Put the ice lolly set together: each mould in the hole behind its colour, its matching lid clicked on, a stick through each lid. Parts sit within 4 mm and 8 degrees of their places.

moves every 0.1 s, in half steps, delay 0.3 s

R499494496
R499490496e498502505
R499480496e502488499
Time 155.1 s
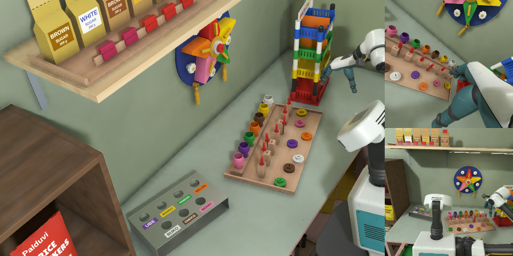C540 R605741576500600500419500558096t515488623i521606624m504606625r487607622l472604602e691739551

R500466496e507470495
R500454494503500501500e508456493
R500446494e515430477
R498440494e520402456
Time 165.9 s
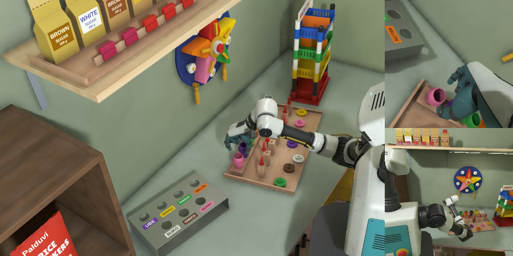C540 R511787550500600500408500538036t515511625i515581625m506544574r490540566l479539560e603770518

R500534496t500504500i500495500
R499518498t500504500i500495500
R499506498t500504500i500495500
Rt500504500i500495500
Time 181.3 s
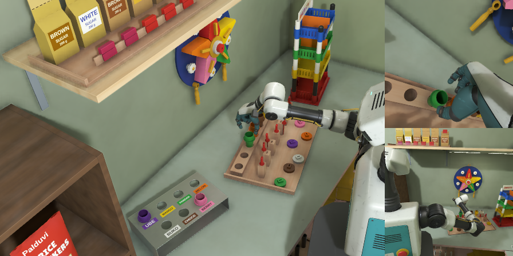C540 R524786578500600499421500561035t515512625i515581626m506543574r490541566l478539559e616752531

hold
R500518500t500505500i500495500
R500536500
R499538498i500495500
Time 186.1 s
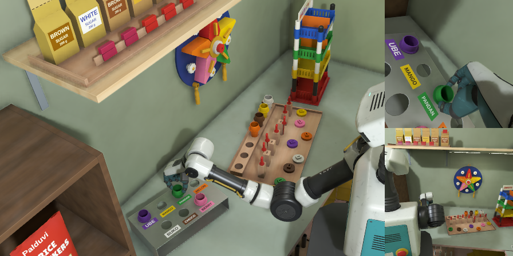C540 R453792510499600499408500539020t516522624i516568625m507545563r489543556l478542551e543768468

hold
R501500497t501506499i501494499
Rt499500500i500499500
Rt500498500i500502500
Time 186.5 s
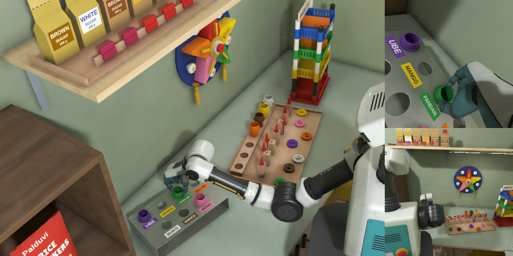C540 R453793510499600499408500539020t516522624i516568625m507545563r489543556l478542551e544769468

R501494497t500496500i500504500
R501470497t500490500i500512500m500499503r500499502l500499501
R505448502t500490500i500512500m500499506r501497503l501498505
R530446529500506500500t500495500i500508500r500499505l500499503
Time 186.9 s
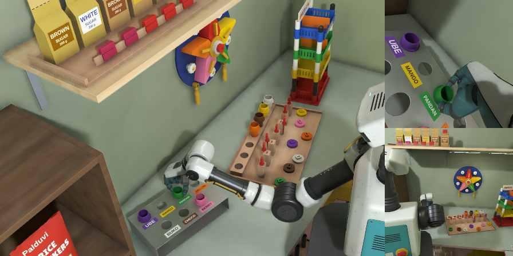C540 R453793510499600499408499539022t516520625i516569626m507545563r489543556l478542551e544769468

R558464559500512500500m500500506r500499503l501499505
R575478577500514500500t499501500i499500500m500500505r500501505
R579484582502514499500m500499505r500499505
R579486582501514497500r500499504l500500502
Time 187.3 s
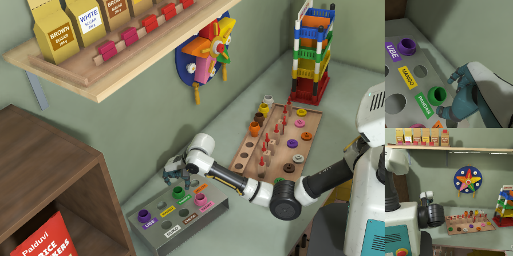C540 R456786513499600499408500540037t516511625i516581626m507544568r490541559l478540554e543768470

R577488580499516498500r500500502
R577490580500516500500r500500501
R579492582500514500500
R577492580502514499500l501499501
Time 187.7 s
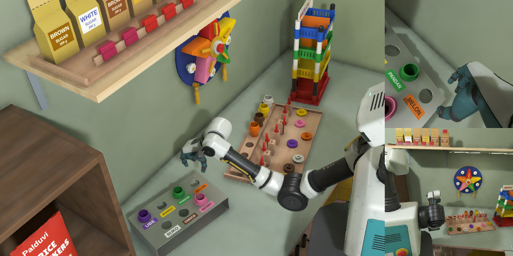C540 R472783530499600499413500550035t515512625i515581626m507543574r490540565l478540558e552773483

R579492582502514499500
R579494580500514500500
R577494580500514500500
R577496580500516500500
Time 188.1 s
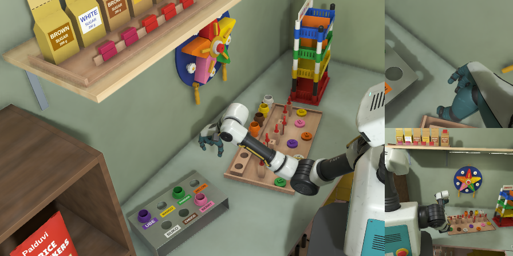C540 R488782548499600500419500559035t515512625i515581626m507543574r490540566l478540559e567774499

R577498580502516499500
R579498580502514499500
R576500578500514500500
R573502577500514500500
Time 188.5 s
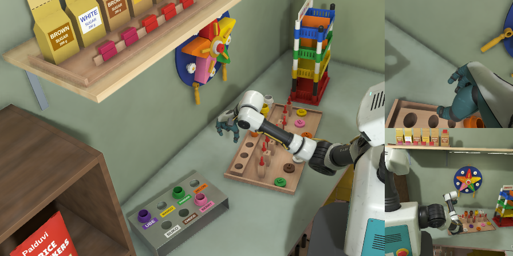C540 R504781566499600499426500567035t515512625i515581626m507543574r490540566l479539559e586770515

R572508574502514499500
R562514563502512499500
R548520550500510500500
R527514526500506500500
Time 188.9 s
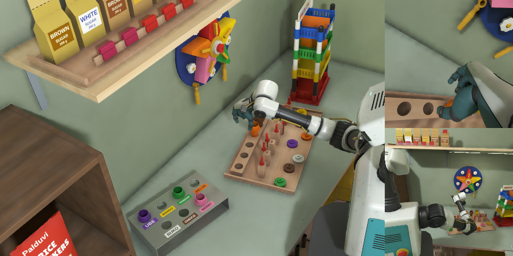C540 R521782583500600500434500575035t515512625i515581626m507543574r490540566l479539559e605758528

hold
hold
hold
R501496497
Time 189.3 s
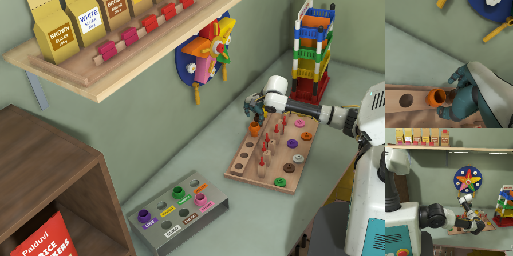C540 R531786594500600500439500579035t515512625i515581626m507543574r490540566l479539559e614751532

hold
R501508497t500505500i500495500
R499530496
R499540496i500494500
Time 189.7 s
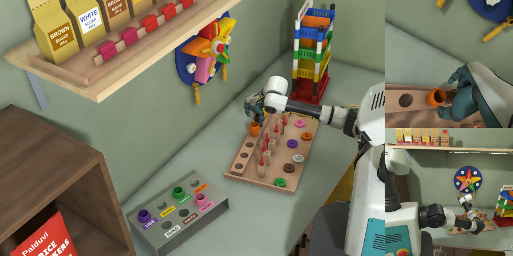C540 R531786594500600500439500579035t515512625i515581626m507543574r490540566l479539559e614751532

R499534498t500504500i500494500
R501520497t500504500i500493500
Rt500504500i500493500
R501498497t500505500i500493500
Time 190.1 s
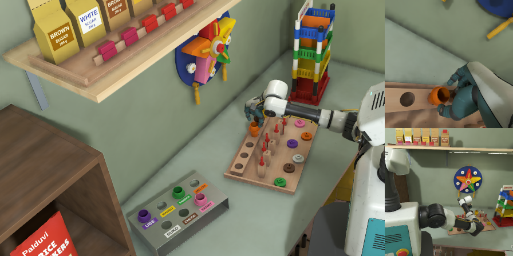C540 R531792594500600500439500579029t515516625i515576626m507543574r490540566l479539559e613754530

Rt500505500i500493500
Rt500503499i501495499
Rt501508498i502490497m500500498r500500498l500500499
Rt501513497i502486496m500500497r500500497l501500497
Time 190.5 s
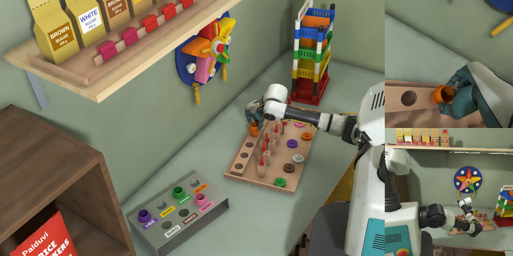C540 R531795594500600500439500579021t515520625i515569626m507543574r490540566l479539559e612756529

Rt501515497m500500497
R501478497t501515497m500500497r500500497l501501497
R501444497i502487496m500500497r500500497
R492416490m500500497l500500498
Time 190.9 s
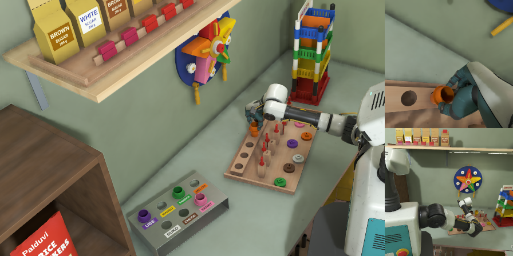C540 R531795594500600500439500579020t515520624i515567626m507543573r490540564l479539558e612756529

R480406475m500500497r500500497l500500498
R464416456
R449436438i502487497m500500497r500501497l500501498
R437454427
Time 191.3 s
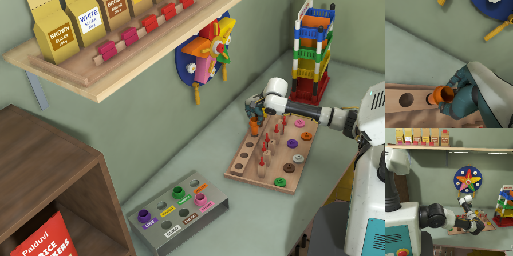C540 R530786594500600500439500579019t515521624i515567625m507543569r490540561l479540555e614751531

R433466422m500500497l500501498
R432478419m500501498r500501499
R432484419
R432488419
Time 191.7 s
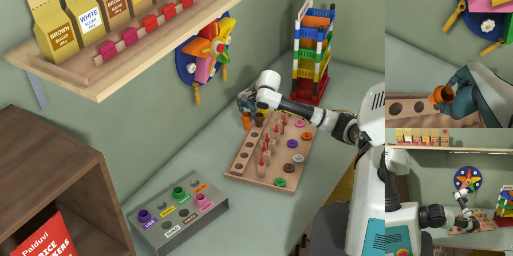C540 R521772582500600500439500579019t515521624i515567625m507543565r490541558l479541553e602756529

R432492419m500501499r499501499l500501499
R433496418
R433500418
R431502417
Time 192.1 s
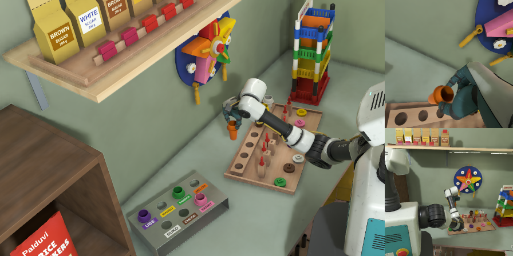C540 R506768565500600500439500579019t515521624i515567626m507544563r490541557l478541551e578767515

R432506419
R433508418
R434512420
R437514423
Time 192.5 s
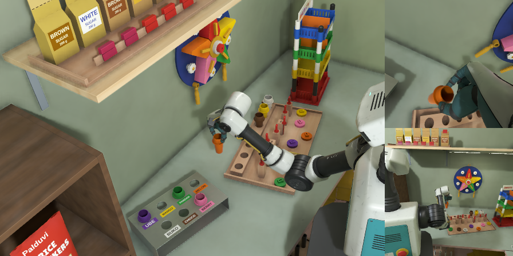C540 R491769548500600500439500579020t515521624i515567626m507545563r490542556l478542551e558771496

R445518431
R453522443
R462526456
R476522470
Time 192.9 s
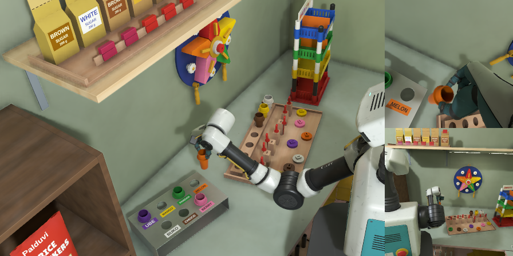C540 R477772532500600500439500579020t515521624i515567626m507545563r490542556l478542551e547769478

R492510484
hold
hold
hold
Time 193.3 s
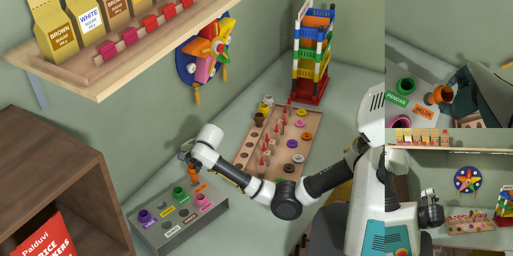C540 R468777522500600500439500579020t515521624i515567626m507545563r490542556l478542551e544768469

R500520500
R500544500
R500558500
R502554499
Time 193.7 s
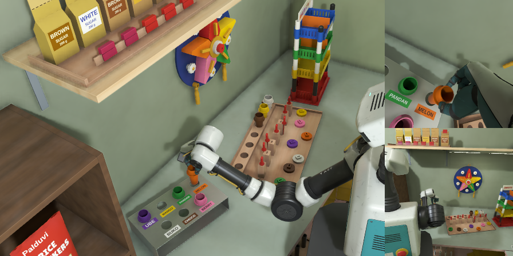C540 R468778522500600500439500579020t515521624i515567626m507545563r490542556l478542551e544769469

R501540497
R501524497
R501510497
hold
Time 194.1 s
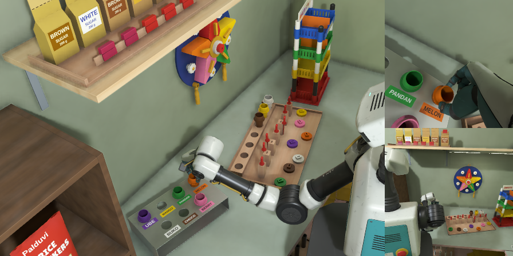C540 R468790522500600500439500579020t515521624i515567626m507545563r490542556l478542551e547772468

hold
R501498497t501510498i501490497r500501500
Rt500504499i500496499
Rt500499500i500501500r500499500
R501492497t500497500i501503500r500499500
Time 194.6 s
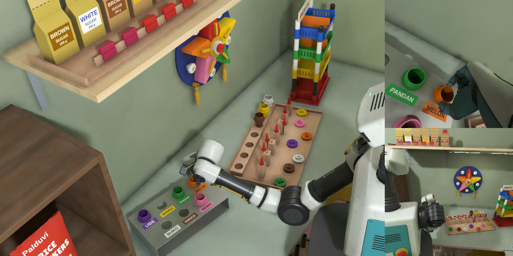C540 R468793522500600500439500579020t515521624i515567626m507545563r490542556l478542551e549773468

R501470497t500495500i501505500
R505446502t500489500i500514500m500499505r500499504l500498504
R529448532500494500500t500493500i500511500m500498507l500499503
R553464563500488500500t500497500m499499508r500499507l501498505
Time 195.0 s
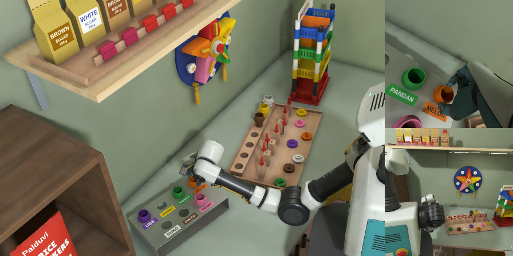C540 R468793522500600500439500579023t515519624i515569626m507545563r490542556l478542550e549773468

R568478579500486500500t500501500i500501500m499500506l501499502
R572484584500486500500m500500504r500500504l500500502
R571488582500486500500m500500503r500500502l500500502
R568488581500486500500r500500502
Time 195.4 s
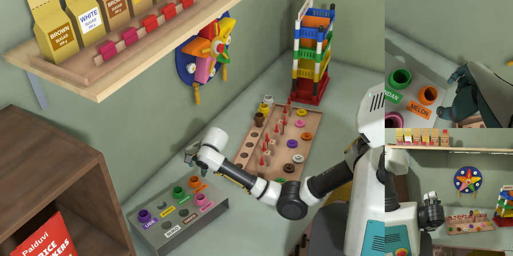C540 R473784529500600500436500577036t515511624i515581626m507543569r490541561l478540554e550773475

R568490581500486500500
R569492583500484500500r500500501l500500502
R569492583500484500500
R571492582500486500500
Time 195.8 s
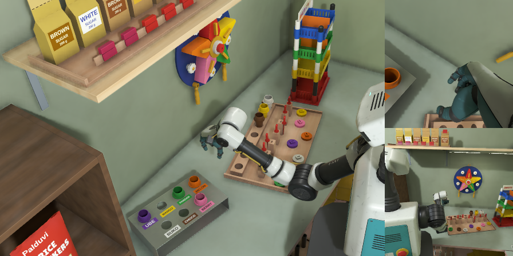C540 R488782548500600500428500570035t515512624i515581626m506543574r490540565l478540557e564775495

R571494582500486500500l501500501
R568496581500486500500
R568496581500486500500
R569498583499486503500
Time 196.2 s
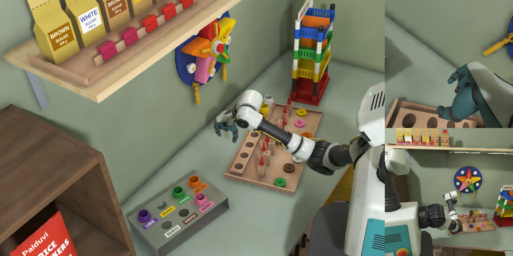C540 R503781566500600500421500561035t515512624i515581626m506544574r490540566l478540559e585769516

R568498581499486503500
R571500582500486500500
R568504579500486500500
R562508575500486500500
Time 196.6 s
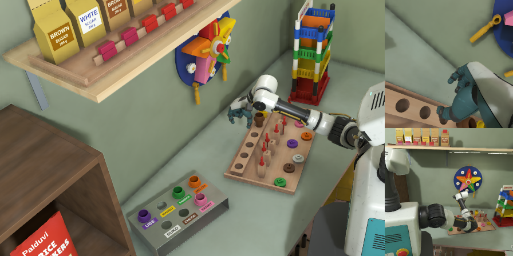C540 R518782584500600500415500552035t515512624i515581626m506544574r490540566l479540559e604755530

R553516563501488502500
R541520549503490501500
R524514525502494499500
R508504505
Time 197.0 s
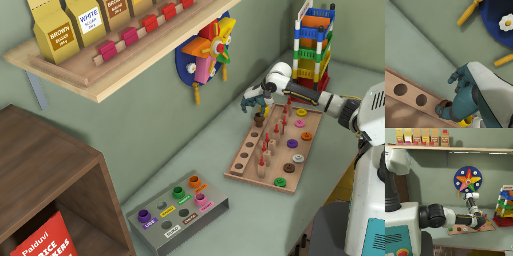C540 R532783602500600499410501543035t515512624i515581626m506544574r490540566l479540559e610744536

hold
hold
hold
hold
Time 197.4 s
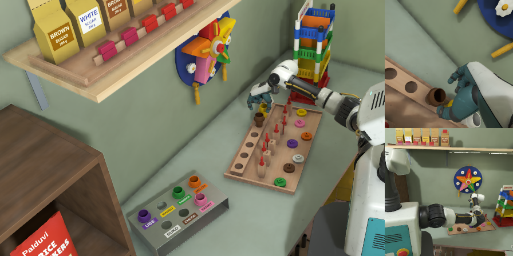C540 R538787609500600500408500538035t515512624i515581626m506544574r490540566l479540559e608743536

R500516496t500505500i500495500
R500536496
R500538496t500505500i500495500
R500526496t500504500i500495500
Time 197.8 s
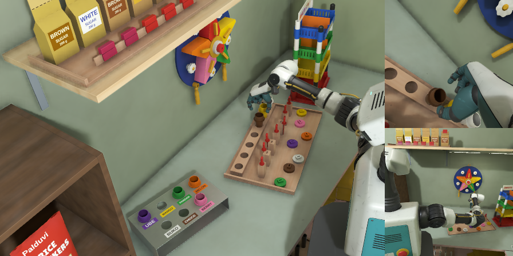C540 R538787609500600500408500539035t515512624i515581626m506544574r490540566l479540559e608743536

R500512496t500504500i500494500
Rt500504500i500494500
Rt500504500i500494500
Rt500504500i500494500
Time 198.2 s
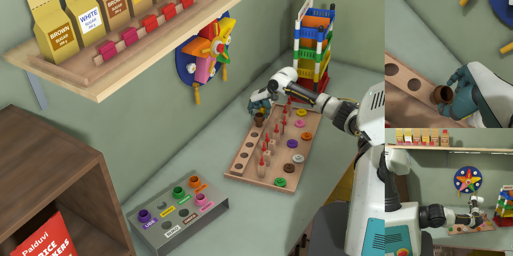C540 R538794609500600500408500539026t515518624i515574626m506544574r490540566l479540559e606746535

Rt500501500i500497499
Rt500506499i501493498m500500499r500500499l500500499
Rt500512498i501488497m500500497r500500497l500500497
R501492497t500514497i501488497
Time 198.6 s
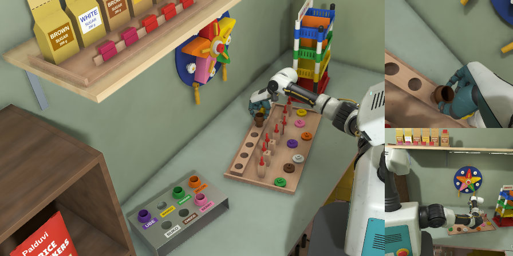C540 R538795609500600500408500539021t515521625i515569626m506544574r490540566l479540559e606747535

R501470497t501514497i501487497m500500497r500500497l501500497
R503446497t501514497m500500497r500500497l501501498
R503426497m500500497l501501498
R499420492m500500497r500500497l500500498
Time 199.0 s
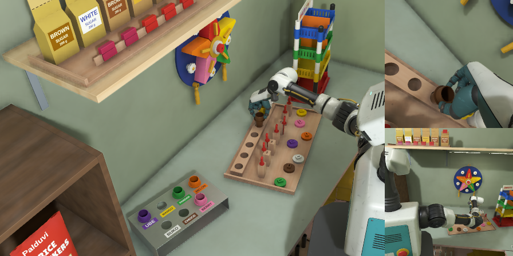C540 R538794609500600500408500539019t515522624i515568625m506544571r490540563l479540557e606747535

R480422465500494500500
R461434435500486500500m500500497r500501497l500500498
R447450415500482500500
R442464406500482500500m500500497r500501498l500501498
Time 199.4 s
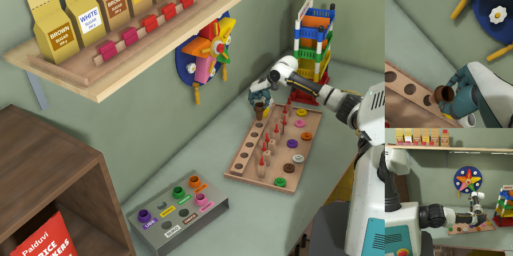C540 R537780608500600500408500538019t515522624i515568625m506544568r490540560l479540554e609741537

R439476405498484501500
R439478403498484501500m500501498r500501499
R439480403500482500500
R438484401500482500500
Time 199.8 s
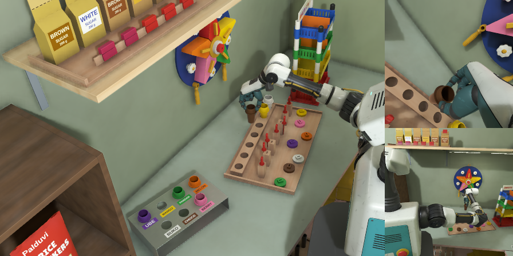C540 R526770590500600501404500526019t515522624i515568625m506544564r490541557l478541552e612739538

R436486402498482501500r499501499l500501499
R437488404498482501500
R437490404500482500500
R438492401500484500500
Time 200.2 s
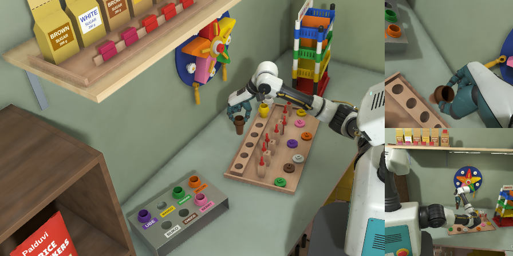C540 R512767570500600500401500514019t515522624i515568625m506545563r490542557l478541551e603748534

R439492403500484500500
R438494401499482498500
R439496403499482498500
R440498403500484500500
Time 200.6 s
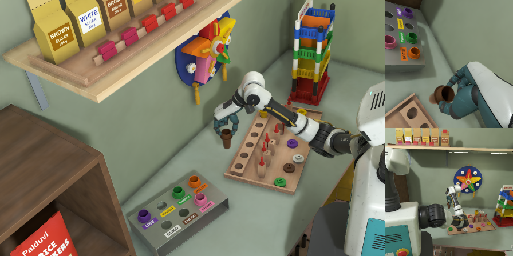C540 R499766550500600500400500502019t515522624i515568625m506545563r490542556l478542551e585760524

R440498403500484500500
R439500403500482500500
R439504403500482500500
R439506403500482500500
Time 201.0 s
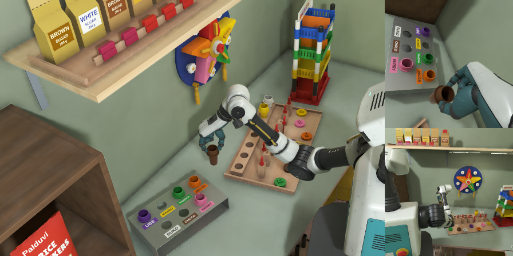C540 R485766530500600500401500489019t515522624i515568625m506545563r490542556l478542551e564767507

R439508405501484502500
R442514406501484502500
R447520413500484500500
R453526424500486500500
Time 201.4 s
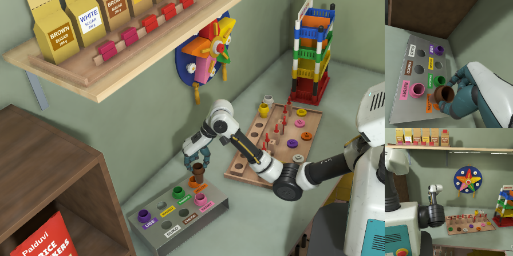C540 R472767509501600499403501476019t515522624i515568625m506545563r490542556l478542551e548768487

R463532441501488502500
R476536458501490502500
R490524478
R499508492500498500500
